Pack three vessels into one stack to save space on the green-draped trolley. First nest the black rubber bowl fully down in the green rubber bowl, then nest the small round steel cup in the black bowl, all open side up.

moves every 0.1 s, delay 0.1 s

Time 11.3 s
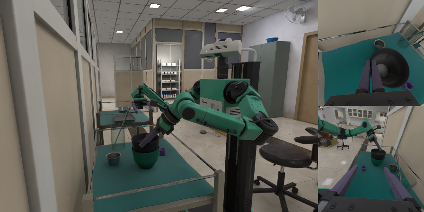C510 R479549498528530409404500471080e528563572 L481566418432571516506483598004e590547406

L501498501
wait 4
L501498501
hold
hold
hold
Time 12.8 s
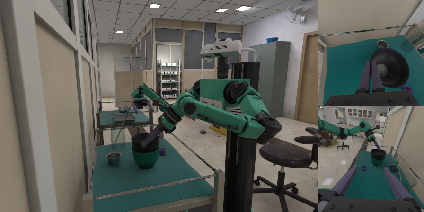C510 R480549498528530409404500471080e528563572 L483566418430571507493484598004e592546406

L501508500
hold
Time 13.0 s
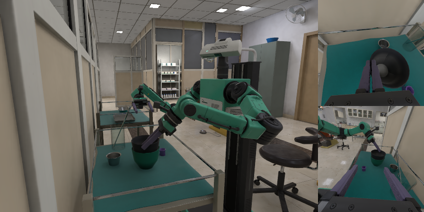C510 R479549498528530409404500471080e528563572 L483569418430571506492484598004e593546406

hold
hold
L501501501
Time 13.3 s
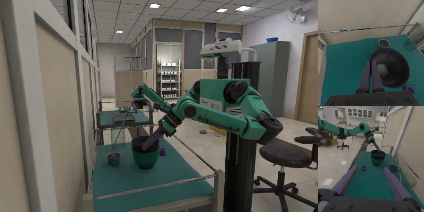C510 R479549498528530409404500471080e528563572 L483569418430571506492483598004e594547406

L502503501500499500500
L503504501500497499500
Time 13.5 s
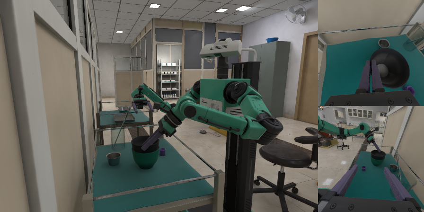C510 R479549498528530409404500471080e528563572 L483569418430571506491483598004e594547406

L503505501500496499500
L502506501500497499500
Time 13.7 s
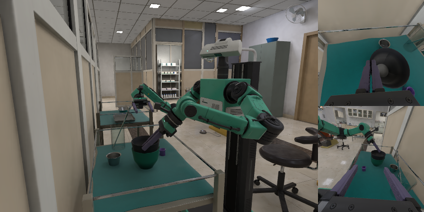C510 R480548498528530409404500471080e528563572 L483569418429571504488483598004e594546406

L502506501
hold
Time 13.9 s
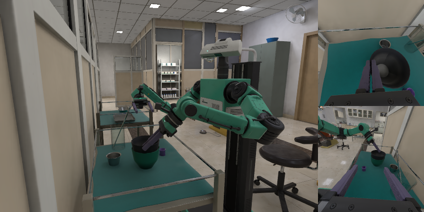C510 R480548498528530409404500471080e528563572 L483569418429570503487483598004e595546406

hold
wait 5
L502500501
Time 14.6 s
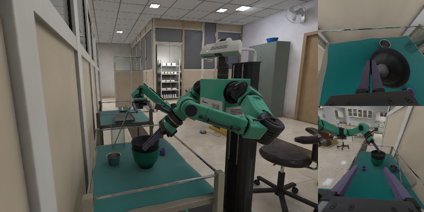C510 R480548498528530409404500471080e528563571 L483569418429570503487483598004e595547406

L502496501
L501494500
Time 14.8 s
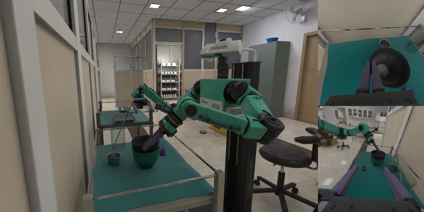C510 R480549498528530409404500471080e528563572 L484569418429571503487483598004e595546405

hold
L501496501
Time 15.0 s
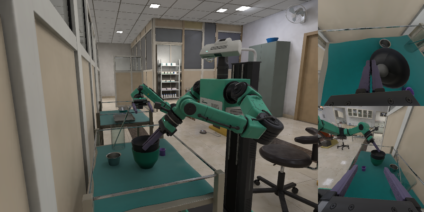C510 R479549498528530409404500471080e528563572 L484569418430572503487484598004e594546405

L501496501
hold
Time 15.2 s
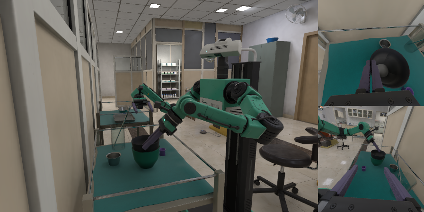C510 R479549498528530409404500471080e528563572 L484568418430572503487484598004e594546405

L501497500
hold
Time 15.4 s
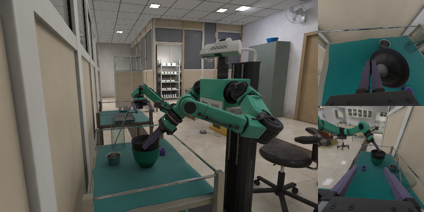C510 R479549498528530409404500471080e528563572 L484568418430572503487484598004e594546405

hold
hold
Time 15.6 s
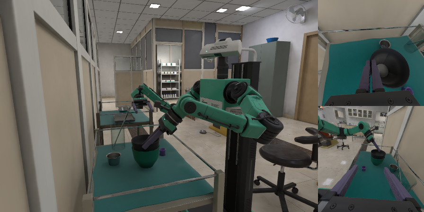C510 R479549498528530409404500471080e528563572 L484568418430572503487484598004e594546405

hold
hold
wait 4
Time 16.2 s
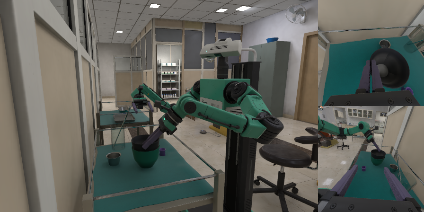C510 R479549498528530409404500471080e528563572 L484568418430572503487484598004e594546405

L501499501
hold
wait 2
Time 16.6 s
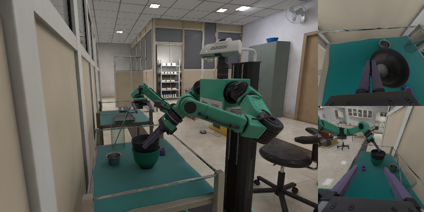C510 R479549498528530409404500471080e528563572 L484568418430571503487483598004e594546405

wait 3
L502500501500497500500
L503501501500495500500
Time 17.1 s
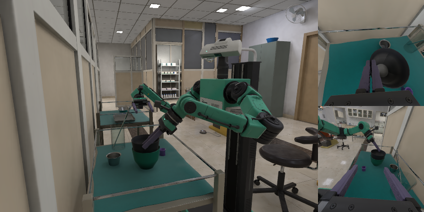C510 R479549498528530409404500471080e528563572 L484568418430571502486483598004e594546405

L504502501500495500500
L503503500500497500500
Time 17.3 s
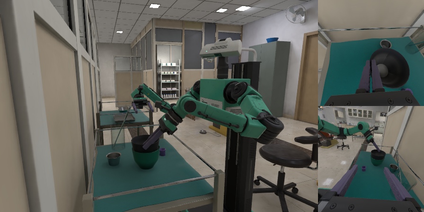C510 R479549498528530409404500471080e528563572 L484568418430571499482483597004e594546405

L502503500
L501503501
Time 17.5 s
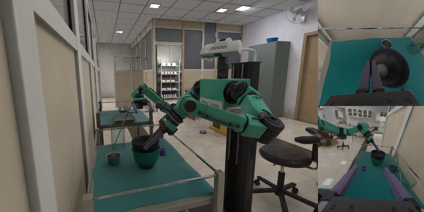C510 R479549498528530409404500471080e528563572 L485569418430572498481483597004e595546405

L501501501
hold
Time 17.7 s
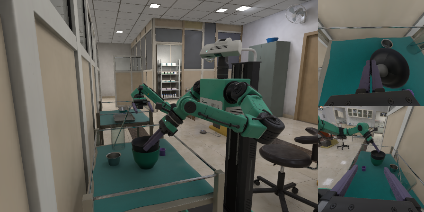C510 R479549498528530409404500471080e528563572 L484570418430572498481483597004e595546405

hold
L501500501500499500500
L501502501
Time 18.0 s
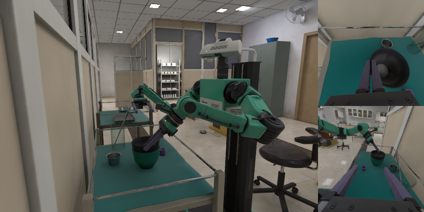C510 R479549498528530409404500471080e528563572 L485570418430572498480484597004e595546405

L501502501
L501502500
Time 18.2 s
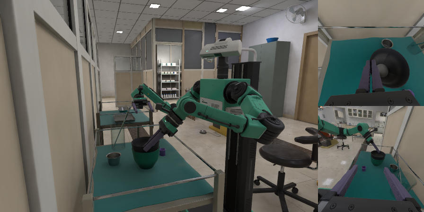C510 R479549498528530409404500471080e528563572 L484571418430571498480483597004e595546405

hold
L501501501500500500500
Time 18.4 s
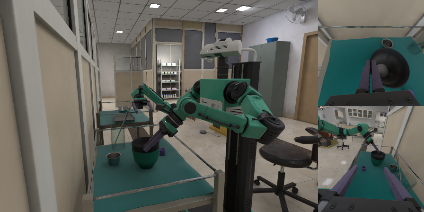C510 R480548498528530409404500471080e528563572 L485571418430571498480483596004e595546405

hold
hold
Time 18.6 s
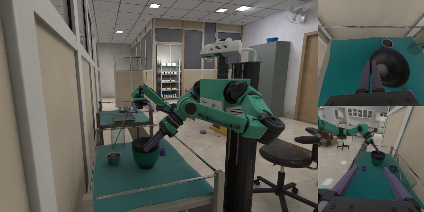C510 R480549498528530409404500471080e528563572 L485571418430571498480483596004e595546405

L501500501500500500512
hold
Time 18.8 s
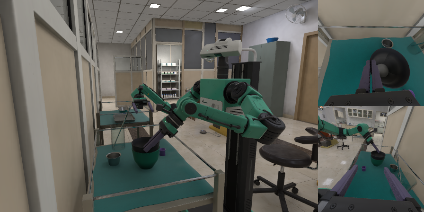C510 R480549498528530409404500471080e528563572 L485571418430571498480483596004e595546405

hold
hold
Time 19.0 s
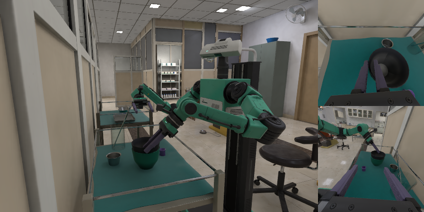C510 R479549498528530409404500471080e528563572 L485571418430571498480483596016e595546405

hold
L501499500
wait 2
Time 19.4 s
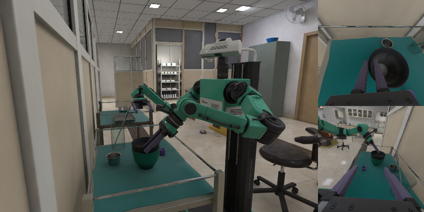C510 R479549498528530409404500471080e528563572 L485571418430571498480483596016e595546405

hold
L504492501
L507484502500500499500
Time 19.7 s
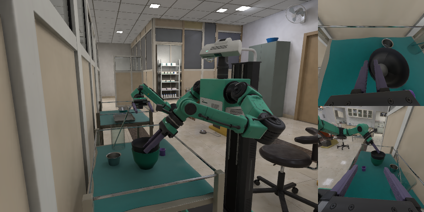C510 R479549498528530409404500471080e528563572 L485571418430571498480483596016e595546405

L504475506499499498500
L497472511499497496500
